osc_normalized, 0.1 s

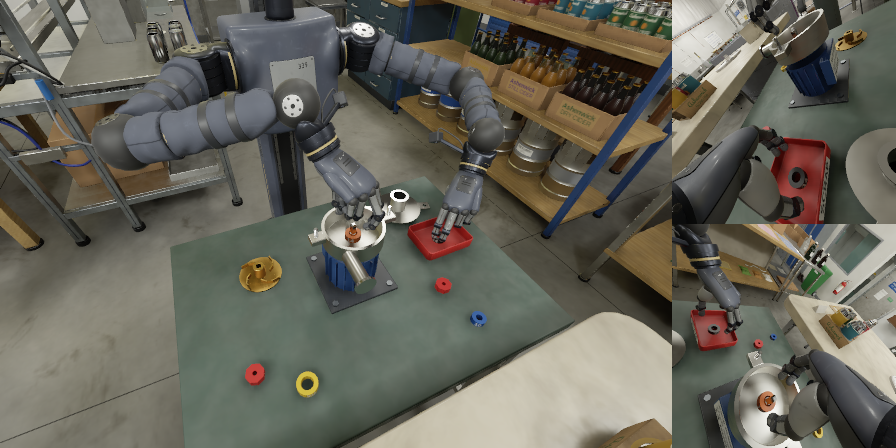R 576 -63 186, 0 0 -100, 85 53 0, 48, tips 14 15 125, 24 79 126, 6 78 125, -10 40 62, -21 40 56. L 582 186 55, -2 -5 -100, -62 79 -2, 67, tips 15 -6 124, 24 -88 125, 6 -88 125, -10 -42 61, -21 -39 56. Camera 939 -285 591, -63 32 -71, 44 90 1

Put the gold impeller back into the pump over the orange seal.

[-0.049, -0.097, 0.053, 0.001, 0.000, -0.020, -0.01, 0.000, 0.000, 0.000, 0.000, 0.000, 0.000, 0.000, 0.000, 0.000, 0.000, -0.001, 0.010, 0.000, 0.000, 0.000, -0.036, 0.003, 0.017, -0.068, 0.030, 0.079, -0.43, 0.000, 0.000, 0.000, 0.000, 0.000, 0.000, 0.000, 0.000, 0.000, 0.000, 0.000, 0.000, -0.002, 0.001, 0.008]
